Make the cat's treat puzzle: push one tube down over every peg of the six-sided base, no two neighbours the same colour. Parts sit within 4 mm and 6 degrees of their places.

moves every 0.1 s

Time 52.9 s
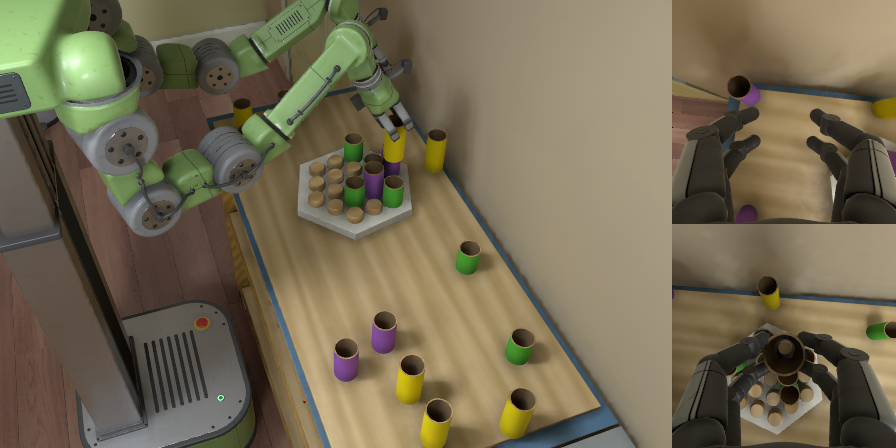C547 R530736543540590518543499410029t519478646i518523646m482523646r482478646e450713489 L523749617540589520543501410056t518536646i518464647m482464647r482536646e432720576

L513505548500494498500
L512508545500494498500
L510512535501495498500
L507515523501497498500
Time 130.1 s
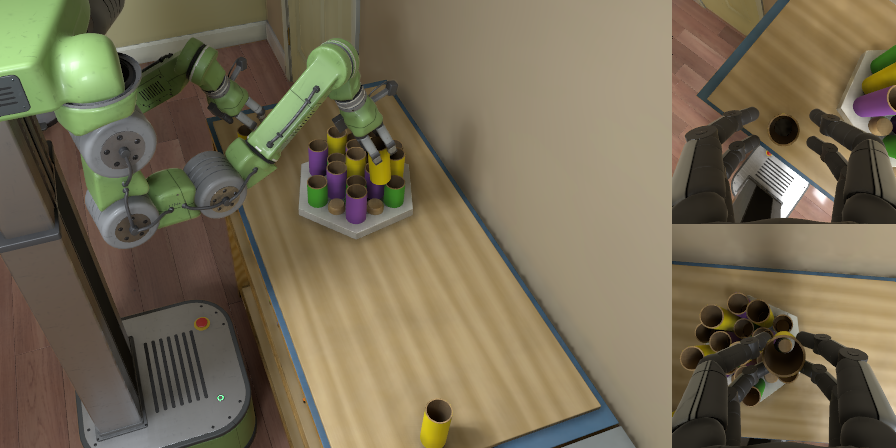C547 R521736524536592516543499410027t519479646i518521646m482522646r482478646e443720480 L446754570527588538582500443055t518536646i518464646m482463646r482536646e362735556

hold
hold
hold
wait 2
R500500499
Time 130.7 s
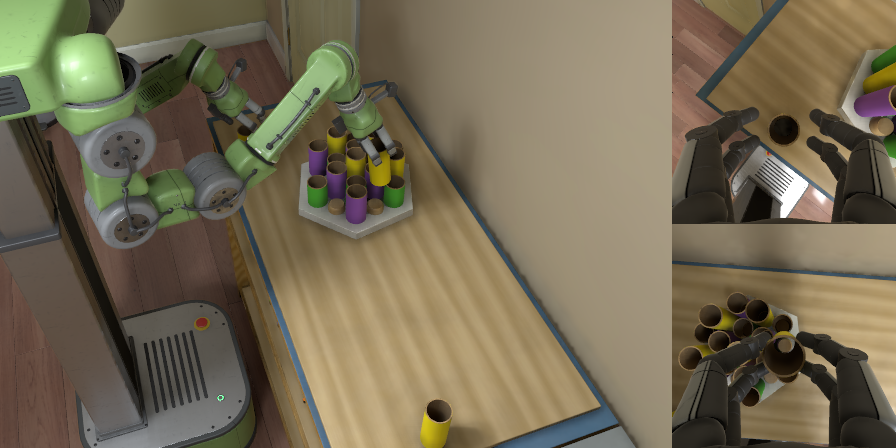C547 R521737524536592516543499410027t519479646i518521646m482522646r482478646e443720479 L446754570527588538582500443055t518536646i518464646m482463646r482536646e362735556

R500500498 L500500499
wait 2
L499499499
hold
R499497499
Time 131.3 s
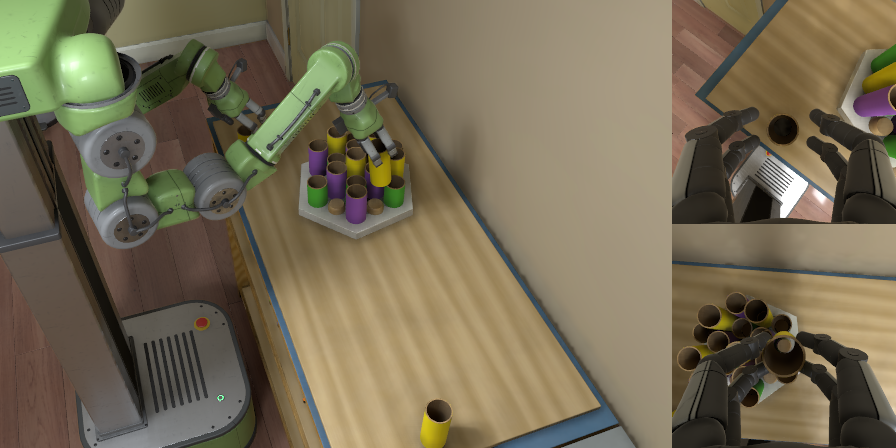C547 R521737524536592516543499410027t519479646i518521646m482522646r482478646e443720479 L446754570527588538582500443055t518536646i518464646m482463646r482536646e362735556

R499493499499500502500
R500490500498499505500
R500490500497499507500i501488497m501488496r501514495
R499495500497500506500i501488497m501488496r501514495
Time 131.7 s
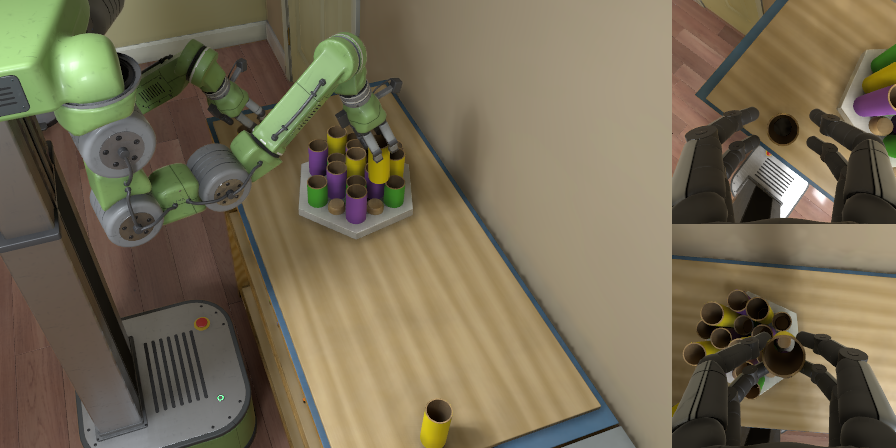C547 R521734524530594513544499410027t519479646i518521646m482522646r482478646e446715481 L446754570527588538582500443055t518536646i518464646m482463646r482536646e362735556

R499502500498500503500i501488496m501487496r501514495
R499507500i501488496m501487496r501514495
R499506499i501488496m501487496r501514495
R499503499i501488496m501487496r501514495
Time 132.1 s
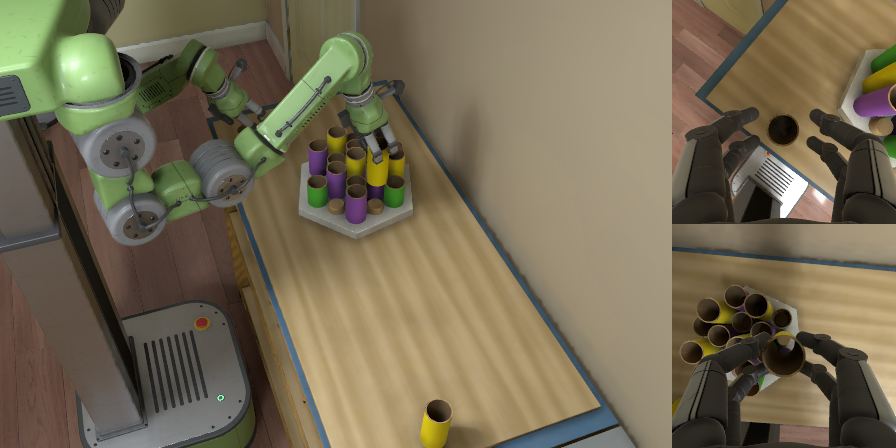C547 R521736524527595512544498410026t519479646i518521646m482522646r482479646e447714481 L446754570527588538582500443055t518536646i518464646m482463646r482536646e362735556

Rt499508498i501488496m501487496r501514495
Ri501488496m501487496r501514495
Ri501488496m501487496r501514495
Ri501488496m501487496r501514495
R499501499i501488496m501487496r501514495 L499504499t500495500i500505500m500505500r500495500
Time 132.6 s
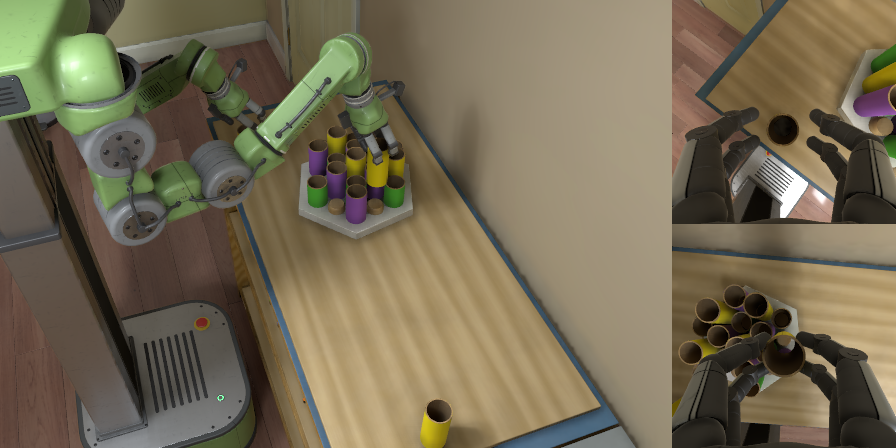C547 R521736524528595512544498410026t518479646i518521646m482522646r482479646e447715481 L446754570527588538582500443055t518536646i518464646m482463646r482536646e362735556

R498503500i501488496m501487496r501514495 L498513499
R499511500i501488496m501487496r501514495 L497519499500499500500m500505500
R499523500i501488496m501487496r501514495 L498519499t500496500i500505500m500505500r500496500
R499532499i501488496m501487496r501514495 L499514499t500496500i500505500r500496500
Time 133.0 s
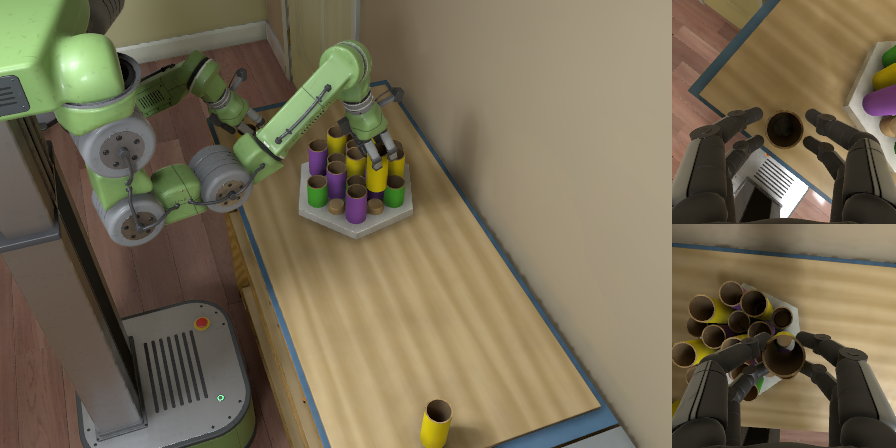C547 R521742524528595512544498410026t518479646i518521646m482522646r482479646e446718481 L446762569526588539583500444045t518530646i518469646m482469646r482531646e360738556

R499534499i502488496m501487496r501514495 L499509499t500496500m500504500r500496500
R499530499i502488496m502487496r501514495 L499505499t500496500i500504500m500504500r500496500
R499521499i502488496m502487496r502514495 Lt500496500i500504500m500504500r500496500
R499515500i502488496m502487496r502514495 Lt500496500i500504500m500504500r500496500
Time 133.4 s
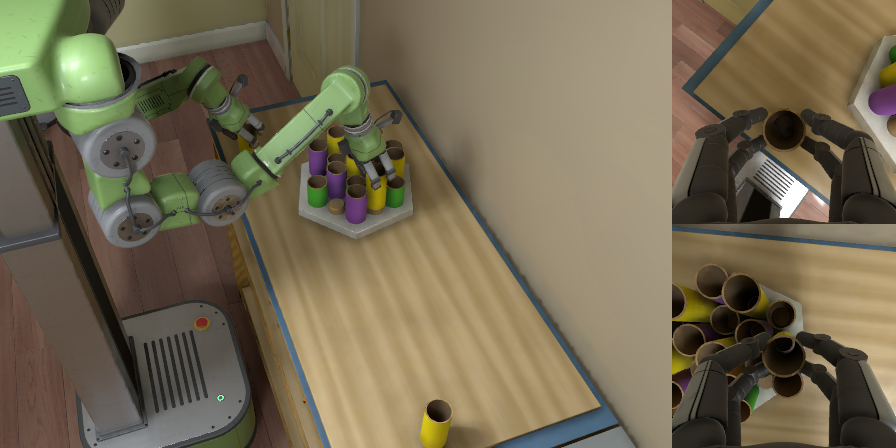C547 R521755524527595512544498410026t518479646i518521646m482522646r482479646e443725479 L445764569527588539583500444034t518525646i518475646m482474646r482526646e359739557

R499513499i502488496m502487496r502514495 Lt500496500i500504500m500504500r500496500
R498513499i502488496m502487496r502514495 Lt500501500i500499500m500504500r500496500
R498513499i502488496m502487496r502514495 Li500499500m500499500r500499500
R499512499i502489497m502487496r502514496 L500498500t500496499i500506499m500505499r500495499
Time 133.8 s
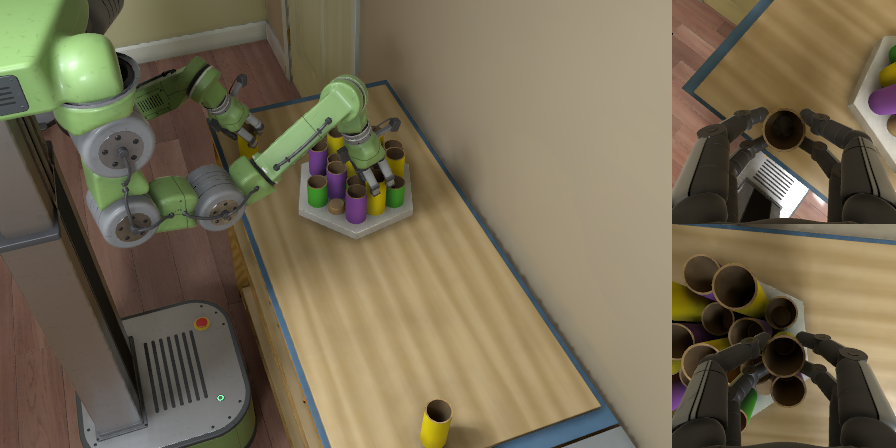C547 R520759524528595512543498410026t518479646i518521646m482522646r482479646e442728479 L445764569527588538583500444034t518525646i518475647m482475647r482524647e359739557

R498513499i502489497m502487496r502514496 L500496500t500491498i500512497m500510497r500490497
R498514498i502488497m502487496r502514496 L500491499t500493498i500510497m500509497r500491497
R498514499 L501485500t500493498i500510497m500510497r500490497
R498511499 L501483500
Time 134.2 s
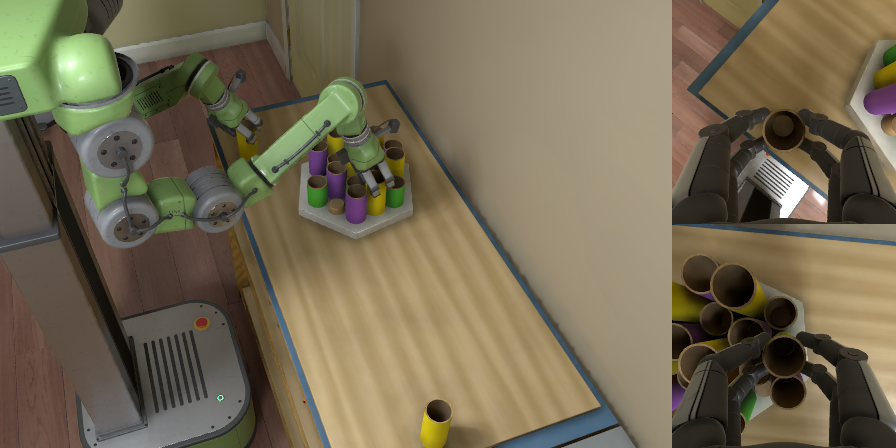C547 R520759524529595513544499410026t518479646i518521646m482522645r482479646e442728478 L445761569527588538583499444029t518523646i518477646m482477646r482523646e360738556

R499505500 L501485500
R500501500t500508497i500487496r500513496 L501490499
L500495500
R499501500
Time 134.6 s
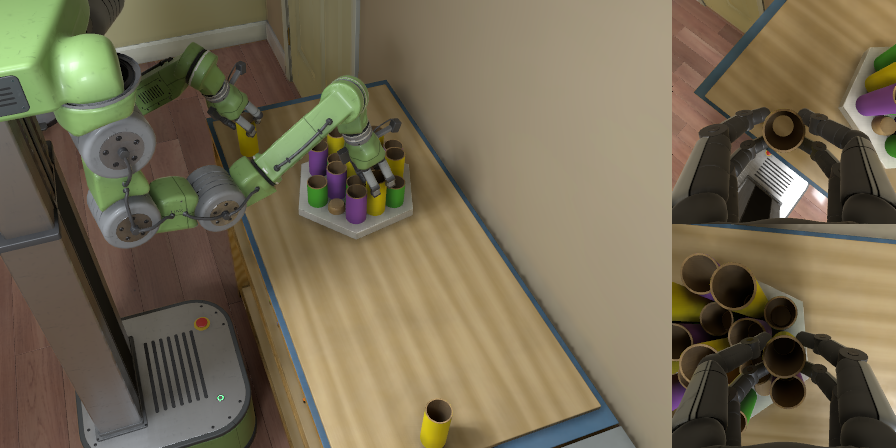C547 R521759524528595512544499410026t519479646i518521646m482522646r482479646e442728479 L445756569527588538583500444029t518522646i518477646m482477646r482523646e361736556

hold
hold
Rt500504499i500493498m500493498r500507498 L500496499
R499500499t500501500i500499500m500499500r500501500 L502491498500501500500
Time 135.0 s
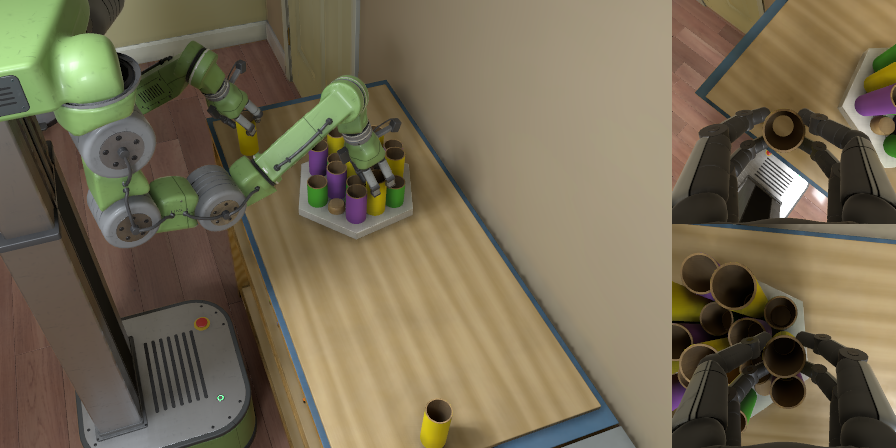C547 R521759524528595512544498410027t519479646i518522646m482522646r482479646e442727479 L446755569527588538583500444029t518522646i518477646m482477646r482523646e362735556

Rt500499500i500501500m500501500r500499500 L506486495500503500500
R499499499t500499500i500501500m500501500r500499500 L511481492500505500500
R499496500t500498500i500502500m500502500r500498500 L517478488500508500500
R499492500t500497500i500502500m500503500r500497500 L522477485500510500500
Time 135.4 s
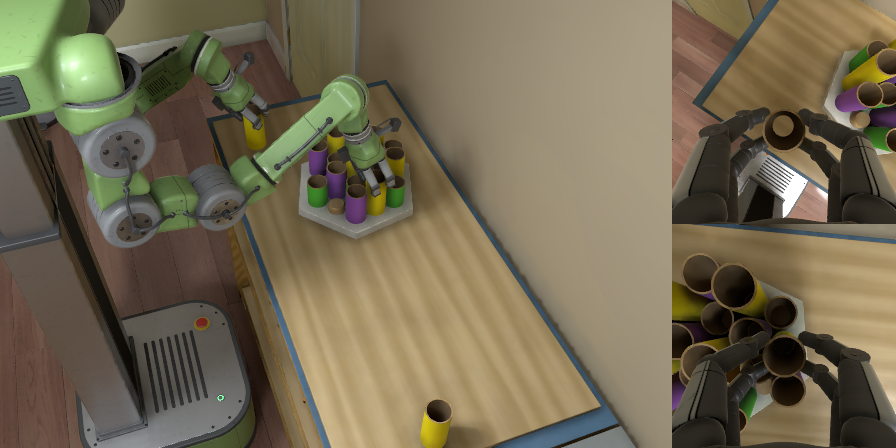C547 R520758524527595512544499410032t519477646i518524646m482525646r482476646e442727479 L452746565530589536577500436029t518522646i518477646m482477646r482523646e368732555

R499481499t499491500i500509500m500509500r500491500 L525477483500511500500
R499473498t499488500i500513500m500514500r500486500 L526478482500512500500
R501473491500501500500i500510500m500510500r500490500 L526481482499512500500
R502478481500502499500m500505500 L527482482499513500500t500492498i500512497m500511497r500488497
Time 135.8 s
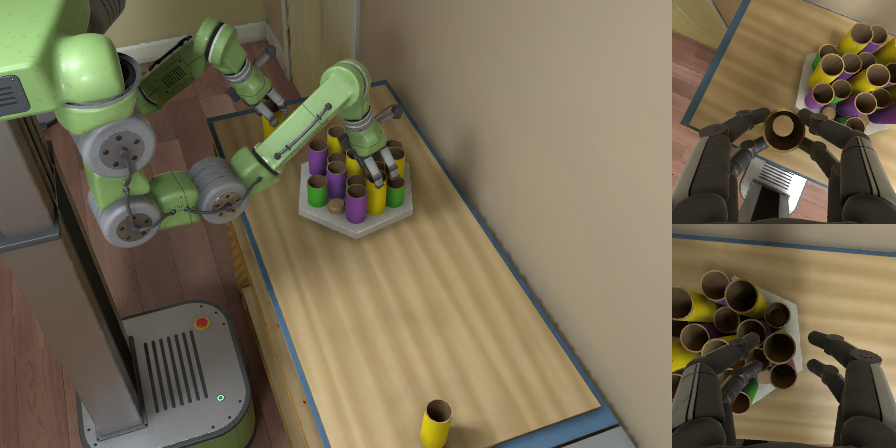C547 R521748521528595512543498410054t518465646i518535646m482536646r482464646e444723479 L464738558535589530564500423029t518522646i518477646m482477646r482523646e379726553

R504484467500504499500 L528483481500513500500t500491497i500514496m500513496r500487496
R506488455500505499500m500500501r500500501 L528485480500513500500t500490497m500514496r500486496
R506492449500506498500 L528487480499513500500
R506494448500506498500 L528489480499513500500i500514495
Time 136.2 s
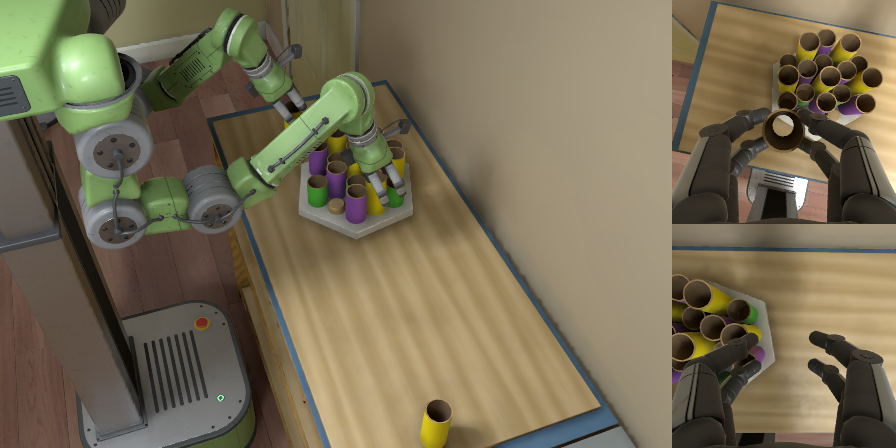C547 R524743502532594510535498407056t518464646i518536646m482537647r482464647e442722472 L477732549538590522548501412028t518522646i518477646m482477646r482522646e392722550

R507495449500506498500t500499501 L527493482499513500500
R507496449500506498500 L525498484499511499500
R506498449500506498500 L518505489499508499500
R506498449500506498500 L511510493500505499500
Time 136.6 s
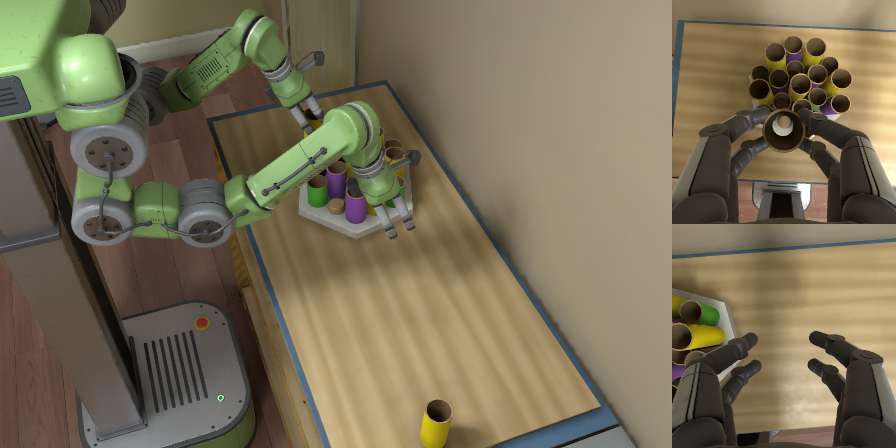C547 R528742479535593508527498404057t518463647i518536646m482537647r482464647e440723465 L487732543541590516535500406028t518522646i518478646m482477646r482522646e401721548

R506498449500506498500 L504511497500503499500t500492498i500512497m500511497r500489497
R506499449500506498500 L500510499t500494498i500509498m500508498r500491497
R506499449500506498500 L498507501
R506499450500506498500 L499504501
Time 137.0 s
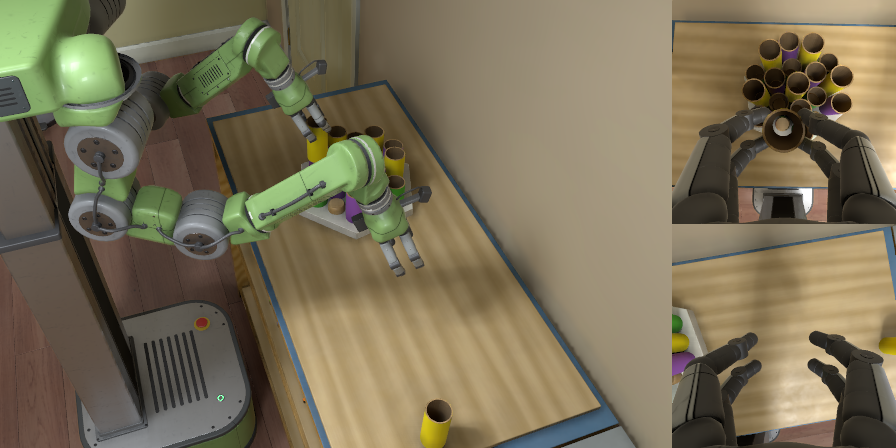C547 R531742456538592506518499402057t518463647i518536646m482537647r482464647e441723458 L488736542542590515533500406029t518522646i518477646m482477646r482522646e401724548

R507500449500506498500 L499502501i500510497
R507501449499506498500
R506502449499506498500
R506502449500506497500
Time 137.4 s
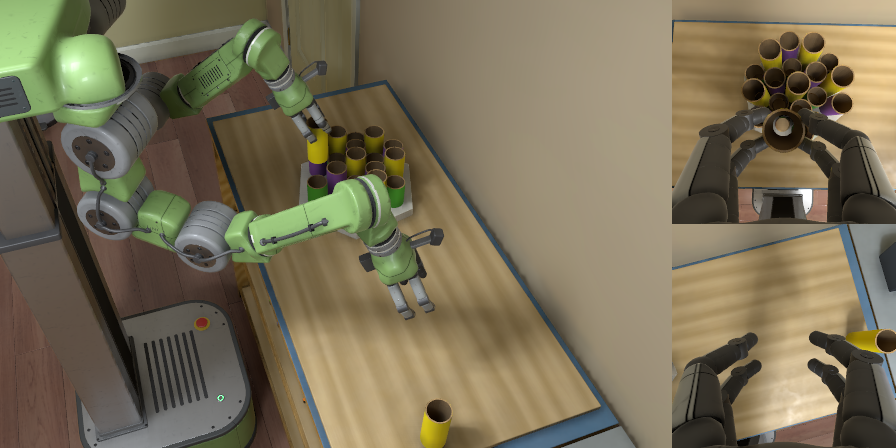C547 R535743433541591503510499400057t518463647i518536646m482537647r482464647e444723451 L488736542542590515533500406029t518522646i518477646m482477646r482522646e401724548

R506502450500506497500
R506502450500506498500
R506503450500506498500
R506505450500506497500
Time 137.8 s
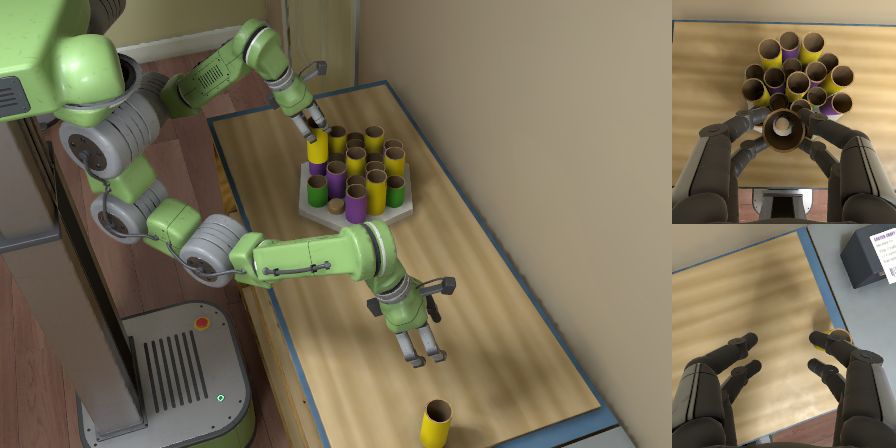C547 R538745411544590500501500400057t518463647i518536646m482537647r482464647e448722442 L488736542542590515533500406029t518522646i518477646m482477646r482522646e401724548

R506507451500506497500
R505509453500506498500
R504511462499505498500
R503514473499503498500
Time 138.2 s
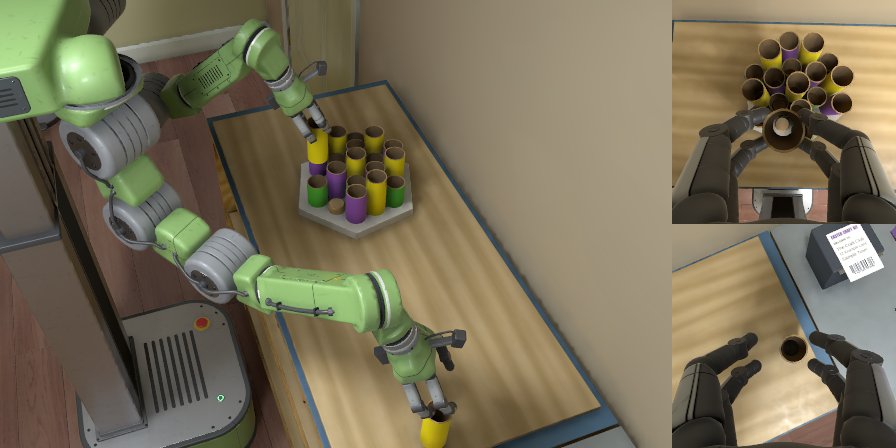C547 R541750391546589497493500400057t518463647i518536646m482537647r482464647e452721434 L488736542542590515533500406029t518522646i518477646m482477646r482522646e400724548

R501513486
R500510497
R499506501
R498504502
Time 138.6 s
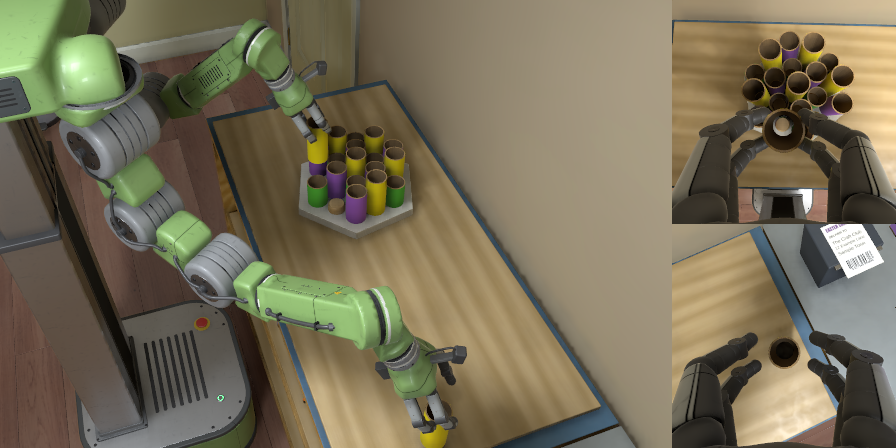C547 R541754389547588497493500400057t518463647i518536646m482537647r482464647e452723432 L488736542542590515533500406029t518522646i518477646m482477646r482522646e400724548

hold
hold
R499499500500501500500 L499499500
hold
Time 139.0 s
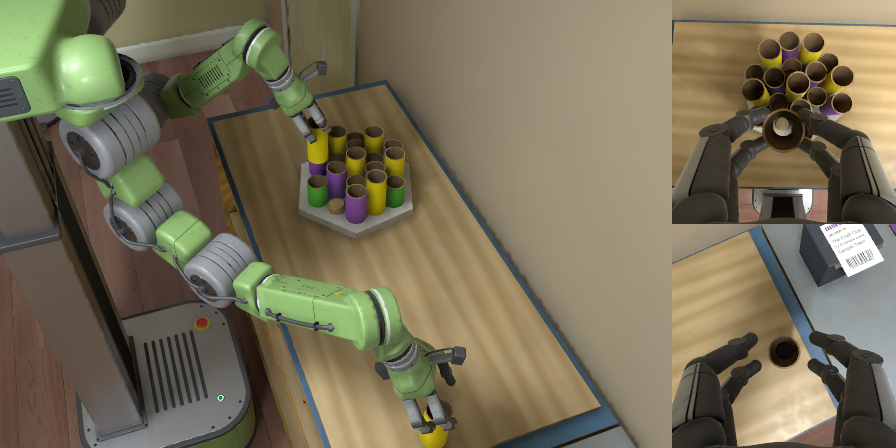C547 R541754389547588496492500400057t518463647i518536646m482537647r482464647e451723433 L488736542542590515533500406029t518522646i518477646m482477646r482522646e401724548

hold
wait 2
R498498502 L498500501
L498500502
L498499502
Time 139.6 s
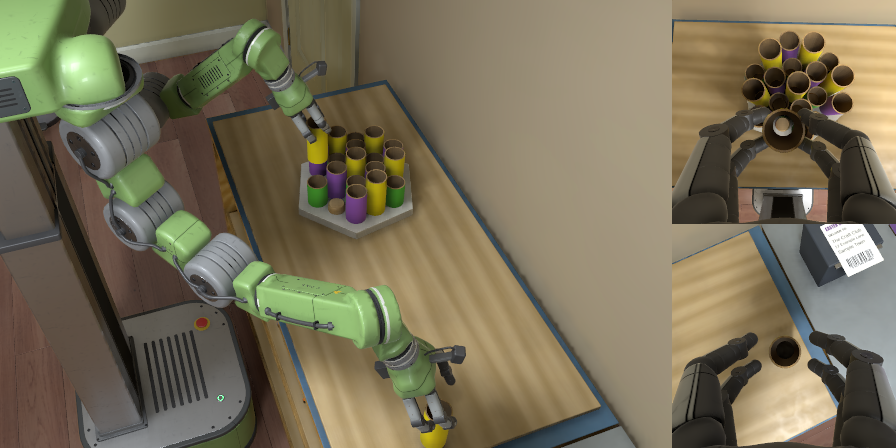C547 R541754390547588496492500400057t518463647i518536646m482537647r482464647e451723433 L488737542542590515533500406029t518522646i518477646m482477646r482522646e400724548

hold
hold
hold
R499509500t500505500i500495501m500495500r500505500 L499502501500500501500
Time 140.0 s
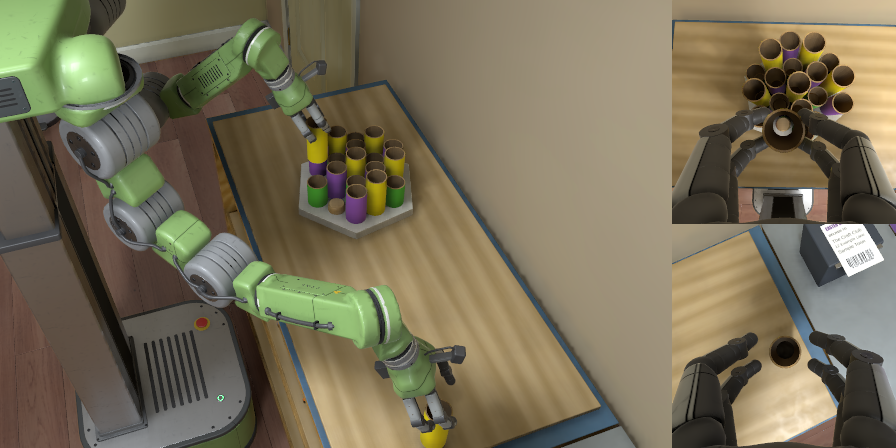C547 R541754390547588496492500400057t518463647i518536646m482536647r482464647e451723433 L488736542542590515533500406029t518522646i518477646m482477646r482522646e400724548

R499519500500499499500 L499507501
R499520500t500506500i500495500m500495500r500505500 L499519501
R499516500t500506500i500494500m500494500r500506500 L499529500
R499510501t500506500i500494500m500494500r500506500 L499533500
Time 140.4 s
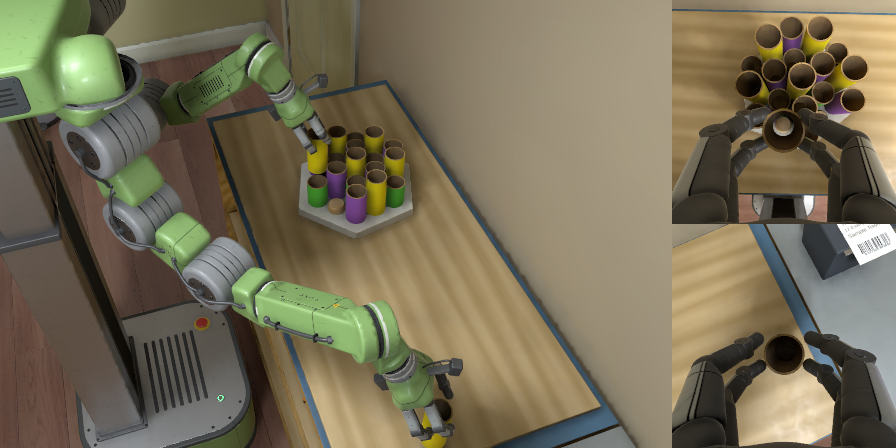C547 R541763389547588497493500400042t518471647i518529647m482530647r482471647e450726433 L488746542541590515533501406029t518522646i518477646m482477646r482522646e399728548

R498506501t500506500i500494500m500494500r500506500 L499532501
Rt500506500i500494500m500494500r500506500 L498525501
Rt500506500i500494500m500494500r500506500 L498517501
Rt500502499i500498499m500498499r500502499 L499513500
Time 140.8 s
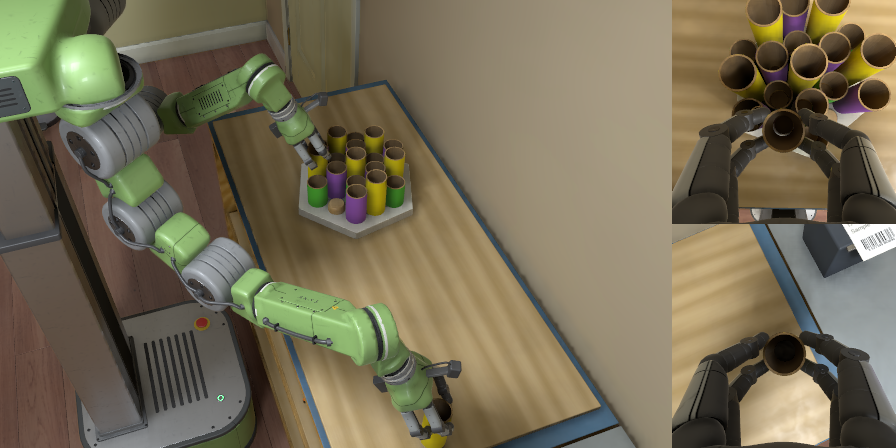C547 R541764389547588497493500400032t518477647i518525647m482525647r482476647e450727434 L488756542541590515533501406029t518522646i518477646m482477646r482522646e395734549

Rt500505498i500492497m500492497r500507497 L499513500
R499497501t500509496i500486495m500486495r500513495 L497515500t500493498i501512496m501511497r501490497
R500493501t500511496i500484495m500484495r500516495 L497515501t500491498i501513496m501512497r501489497
R500486501t500510497 L498511501t500490497i501514496m501514496r501487496
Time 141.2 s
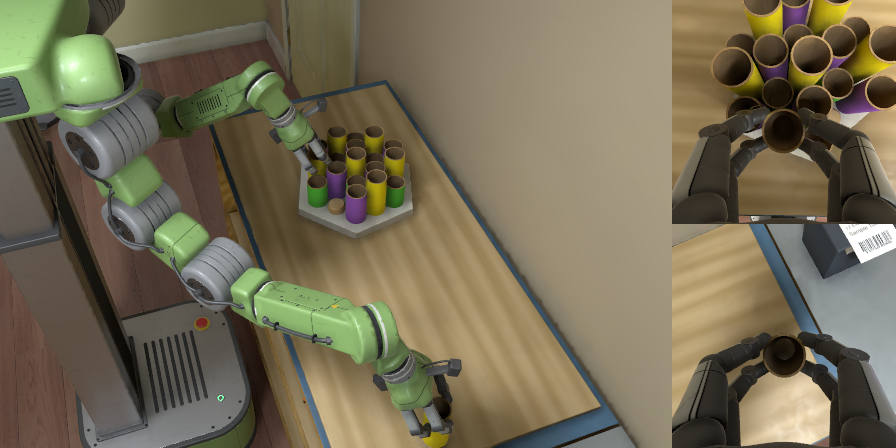C547 R541762389547588497493500400028t518479646i518523646m482523646r482477646e450727434 L488759542542589515533500406028t519521646i518477646m482477646r482522646e394736550

R499481500 Li501514496m501514496
R500482500 L498505501t500491497
R500487501 L499501501
R500492501 L499501501
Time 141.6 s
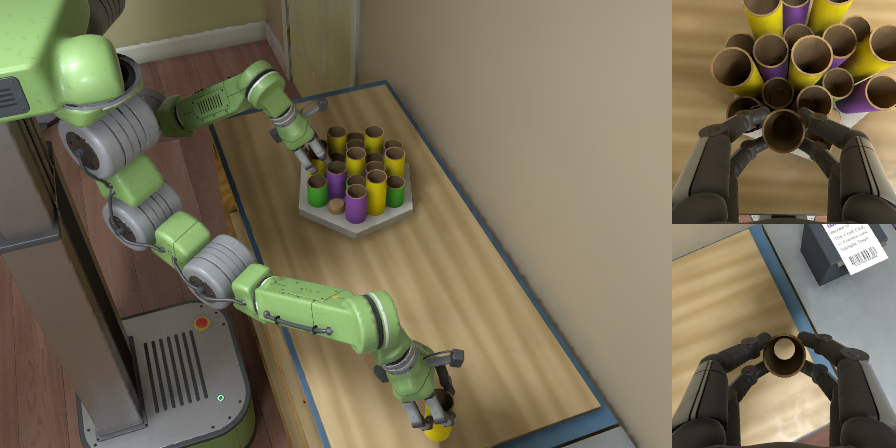C547 R541756389547588497493500400028t518479646i518523646m482523646r482477646e451724433 L488759542541590515533501406028t519521646i518477646m482477646r482522646e394736550

hold
L498501500
R498499501
R498498502 Lt500493498i500511497m500510497r500490497
R498494505 Lt500498499i500504499m500503499r500497499
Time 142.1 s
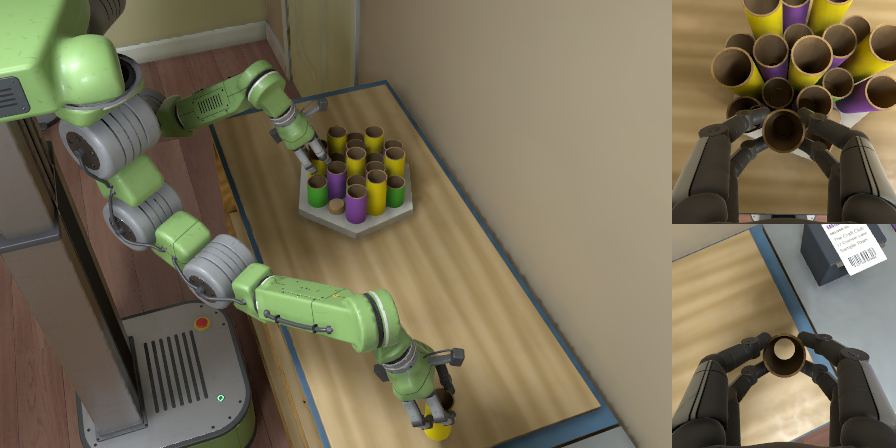C547 R541755389547588497493500400028t518479646i518523646m482523646r482477646e451724433 L488759542541590515533501406028t519521646i518477646m482477646r482522646e394736550

R499489511500499500500 L499500501t500501500i500499500m500499500r500501500
R499484525500497500500 Lt500501500i500499500m500499500r500501500
R497482538500496501500 L499499501t500502500i500498500m500498500r500501500
R496482546500496501500 L498496501t500502500i500498500m500498500r500502500
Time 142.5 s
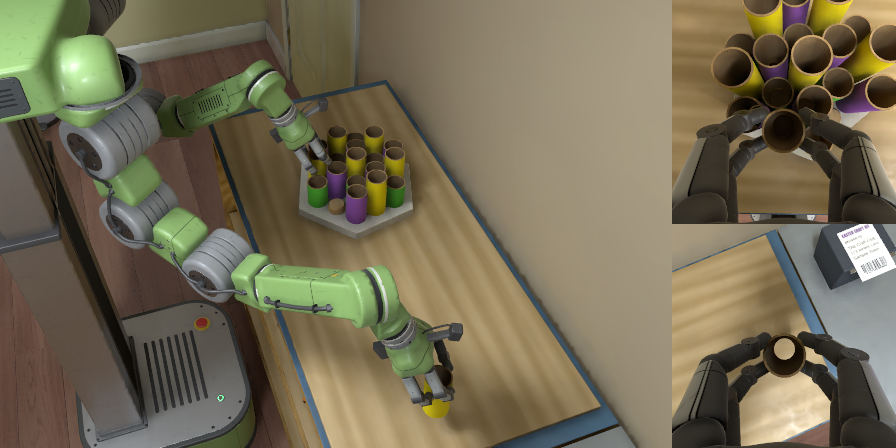C547 R541750399547588498496500400028t518479646i518523646m482523646r482477646e450724437 L488759542541590515533501406032t519524646i518475646m482475646r482524646e394736550

R495484550500495501500 L498492501t500506500i500495500m500494500r500506500
R494485551500494501500 L499486500t500511500i500489500m500489500r500512500
R493486550500494501500 L499481500
R492488550500495501500 L499478501
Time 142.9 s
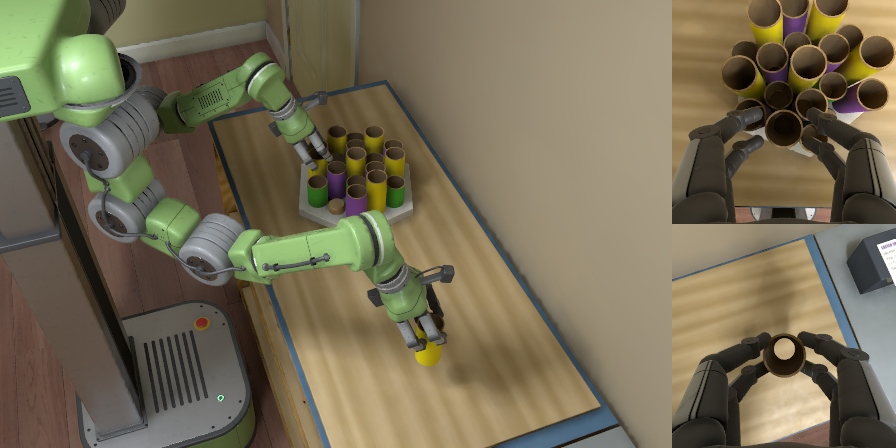C547 R539744419546589501503499400028t518479646i518523646m482523646r482477646e446724446 L488755542541590515533501406048t519532646i518468646m482468646r482532646e396733549

R490489551500495501500 L499477504t499503500
R489488552500494501500 L499479513500499500500m500499501r500501501
R489488552501494501500 L498481522
R487490551501494501500 L497484529500499499500
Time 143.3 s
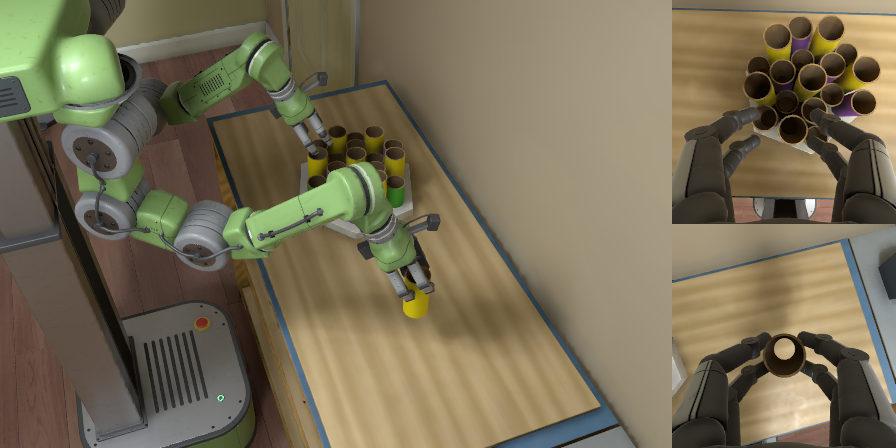C547 R534739444545589504512499401028t518479646i518523646m482523646r482477646e442724454 L488745548541590515534501406056t518536646i518464646m482464647r482537647e398729550

R486491550500494501500 L497487534500498499500
R485490550500494501500 L498490536
R484491550500494501500 L498491537500498500500
R483492549500494501500 L498493537
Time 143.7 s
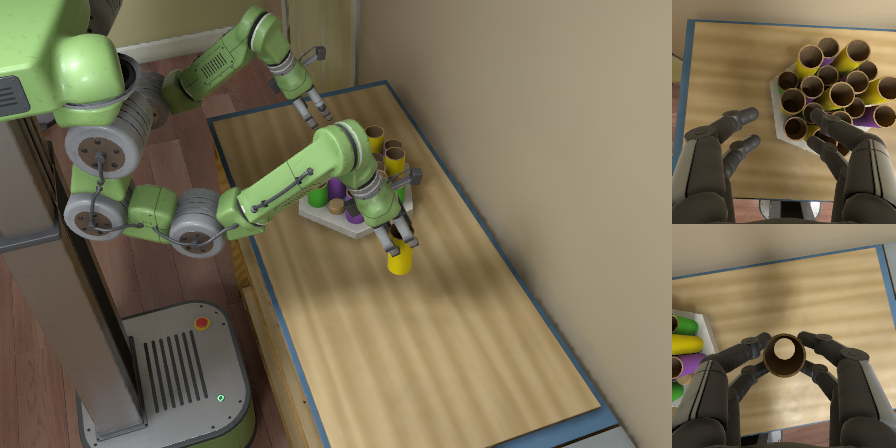C547 R528735466543590507521498402028t518479646i518523646m482523646r482477646e438723460 L487740563541590516536500407056t518537646i518464646m482464647r482537647e398727553

R482492548501495500500 L498494537501498499500
R480492548501495501500 L498494536
R479493548500494501500 L497495536501498499500
R478494547500494501500 L498496537
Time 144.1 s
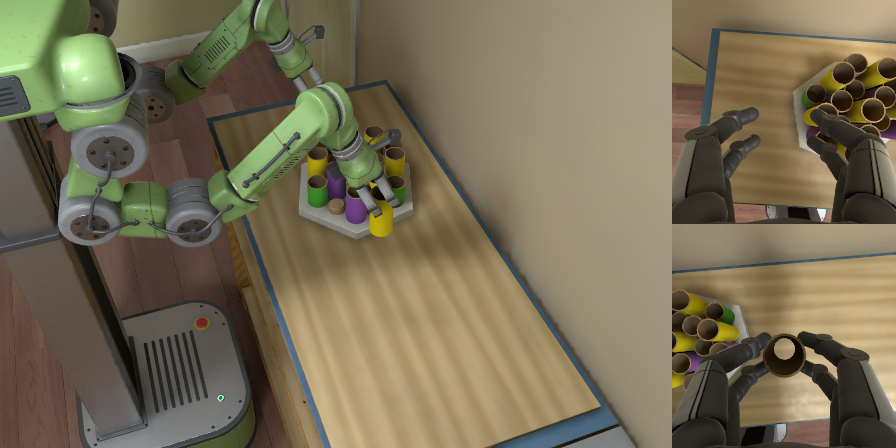C547 R519732487542590511528498404028t518479646i518523646m482523646r482477646e434722465 L486738579542589517538500408056t518537646i518464646m482464647r482536647e399726557

R477495547501494501500 L498498537500498499500
R476496546501494501500 L498499537501498499500
R475496546500494501500 L498500537501498499500
R475498544500494501500 L497502536
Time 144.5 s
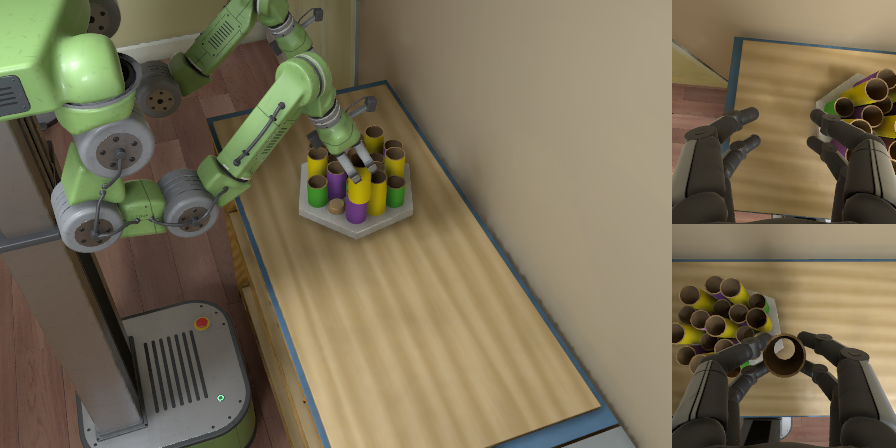C547 R510730505540591514535499407028t518479646i518523646m482523646r482477646e431721470 L486737594542589518540500408056t518537646i518464646m482464647r482536647e401726561

R474501543500495501500 L497504536501498500500
R478505535500496501500 L498506531501498499500
R483509525501497500500 L498509525
R491511512501498500500 L499509516
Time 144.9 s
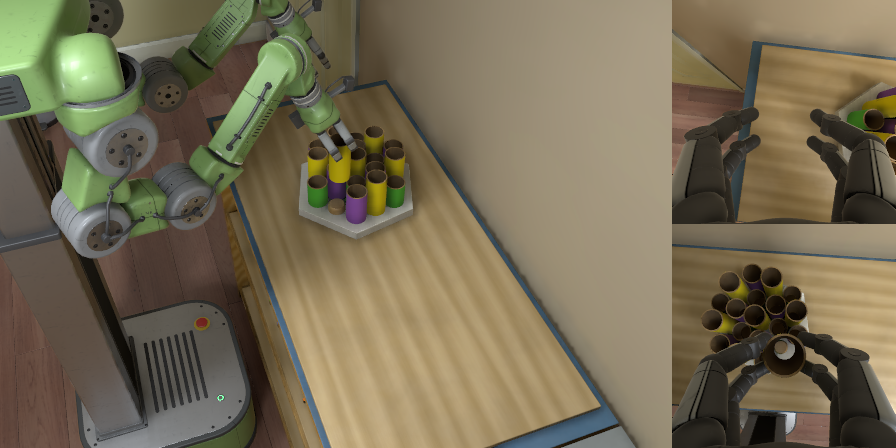C547 R500732524538591516542498409028t518479646i518523646m482523646r482477646e428722474 L485741610542589519542500409057t518537646i518464646m482464647r482536647e402727566

R497510503 L499509507501499500500
R499507499 L499505501
R499504498
hold
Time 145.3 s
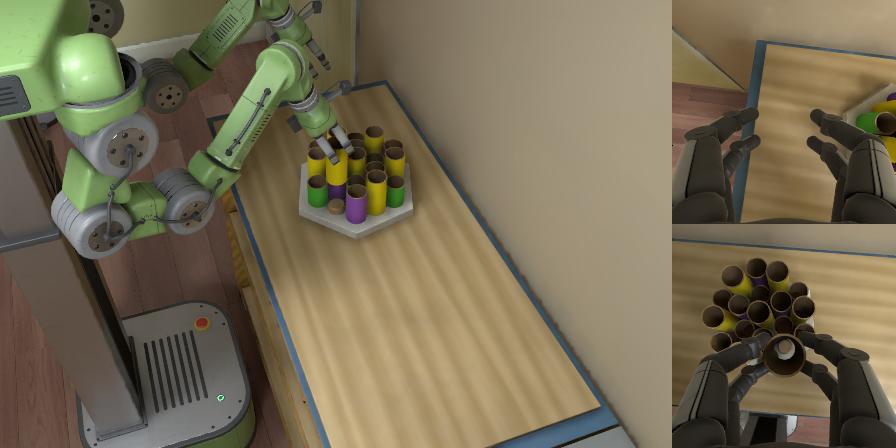C547 R499736524538591517543499410028t518479646i518523646m482523646r482477646e428724474 L485743612542589520543500410057t518537646i518464646m482464647r482536647e402728566

hold
hold
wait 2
R500500498 L500499498
hold
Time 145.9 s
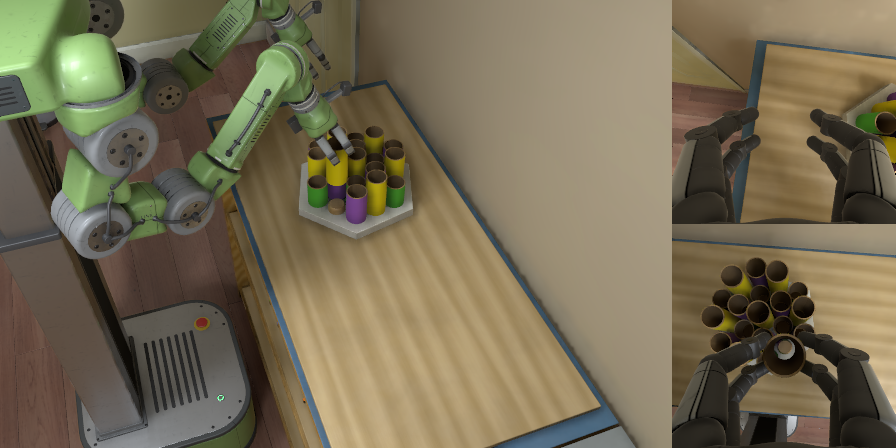C547 R499736524538591517543499410028t518479646i518523646m482523646r482477646e428724474 L485743612542588520543500410057t518537646i518464646m482464647r482536647e402728566

hold
hold
R499503499
R499508498
R499518498
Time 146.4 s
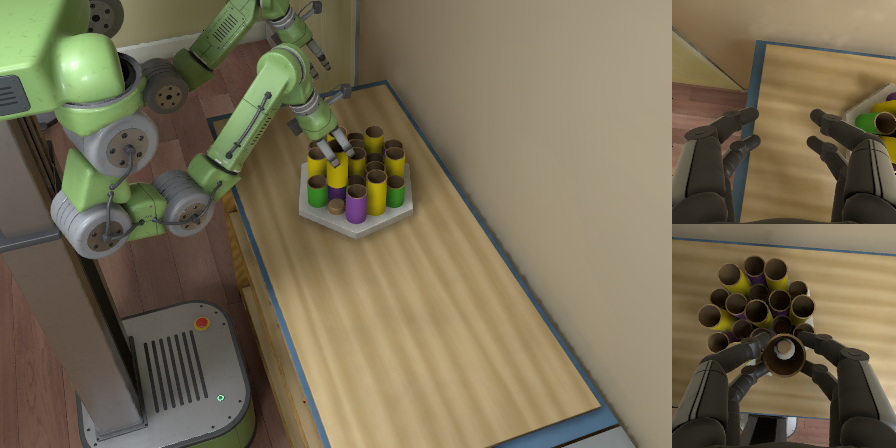C547 R499738524538591517543499410028t518479646i518523646m482523646r482477646e427726473 L485743612542588520543500410057t518537646i518464646m482464647r482536647e402728566

R499529499
R499535499
R499533499 L500499499
R499525499
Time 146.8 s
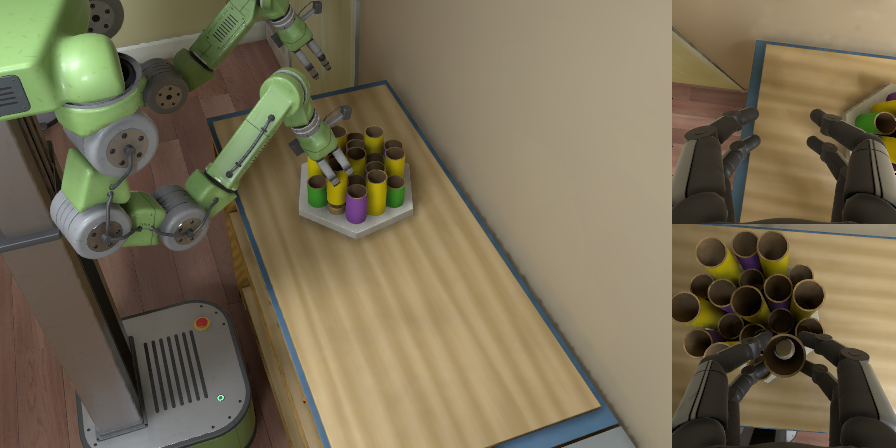C547 R499752524538591517543499410028t518479646i518523646m482523646r482477646e424733470 L485743612542588520543500410057t518537646i518464646m482464647r482536647e402728566

R499517500
R499513500
R499512499
R498515498
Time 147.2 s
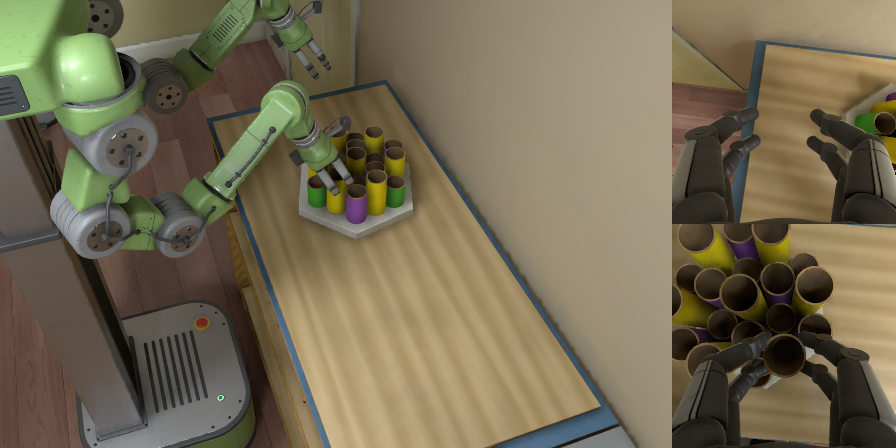C547 R499758524538591517543499410027t519479646i518523646m482523646r482477646e422736469 L485743612542588520543500410057t518537646i518464646m482464647r482536647e402728566

R498515498
R499511498
hold
R499506499
